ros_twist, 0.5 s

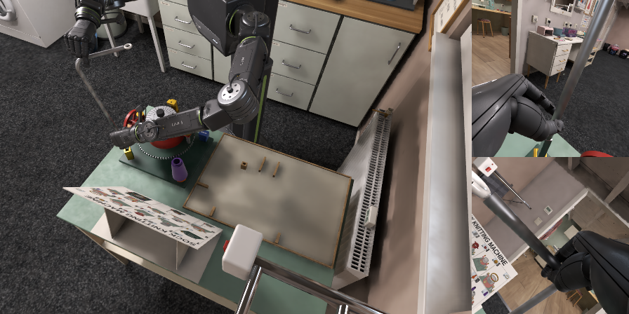R 582 100 455, 41 41 -81, 47 67 57, 0, tips 8 44 99, 15 40 103, 5 38 52, -8 36 47, -18 35 43. L 592 119 180, 0 -80 -60, -100 1 -1, 2, tips 13 -28 104, 15 -46 106, 6 -38 53, -9 -35 47, -18 -35 43. Base. Camera 644 853 981, -35 -43 -83, -81 59 4

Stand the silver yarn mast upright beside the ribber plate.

right_twist: {linear: {x: 0.001, y: -0.004, z: -0.015}, angular: {x: 0.01, y: 0.00, z: 0.01}}
right_gripper: {position: 0.000}
right_thumb: {thumb_x: 0.000, thumb_y: 0.000, thumb_z: 0.000}
right_index: {index_x: 0.000, index_y: 0.000, index_z: 0.000}
right_middle: {middle_x: 0.000, middle_y: 0.000, middle_z: 0.000}
right_ring: {ring_x: 0.000, ring_y: 0.000, ring_z: 0.000}
right_little: {little_x: 0.000, little_y: 0.000, little_z: 0.000}
left_twist: {linear: {x: 0.002, y: -0.002, z: -0.013}, angular: {x: 0.01, y: 0.00, z: 0.01}}
left_gripper: {position: 0.000}
left_thumb: {thumb_x: 0.000, thumb_y: 0.000, thumb_z: 0.000}
left_index: {index_x: 0.000, index_y: 0.000, index_z: 0.000}
left_middle: {middle_x: 0.000, middle_y: 0.000, middle_z: 0.000}
left_ring: {ring_x: 0.000, ring_y: 0.000, ring_z: 0.000}
left_little: {little_x: 0.000, little_y: 0.000, little_z: 0.000}
cmd_vel: {linear: {x: 0.000, y: 0.000}, angular: {z: 0.000}}
